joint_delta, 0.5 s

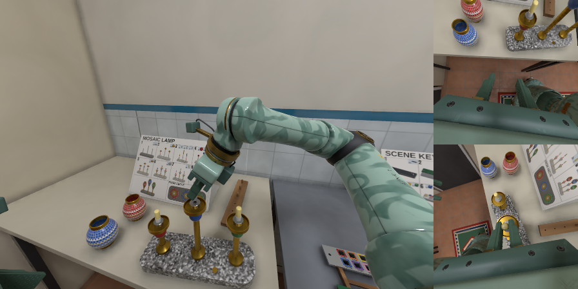R joints 124 60 -80 129 126 -96 -114, 470 -183 252, 41 29 -87, 57 -82 0, 14. L joints 88 43 -55 123 119 -105 -134, 483 97 180, 23 -45 -86, -89 -46 0, 45. Torso joints 207. Base. Head -36 20. Camera 202 -55 480, 76 -55 -34, -59 -81 0

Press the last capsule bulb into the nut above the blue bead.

R481507498513474514499486 L500500500499500500499500 B500500500 E500500
